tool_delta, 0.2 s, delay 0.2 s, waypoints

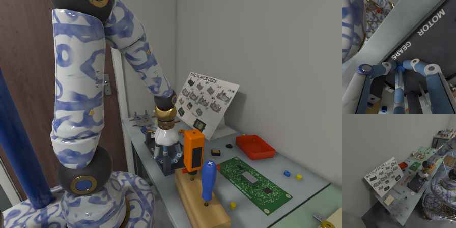R -17 418 507, 1 100 0, 75 -1 66, 18, tips 0 -15 145, 15 9 145, -16 10 145. Base. Camera 437, 0 40 92, 100 0 0

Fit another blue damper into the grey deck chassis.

R500501467501500500503t500496501i500501500m500500501 B500499500
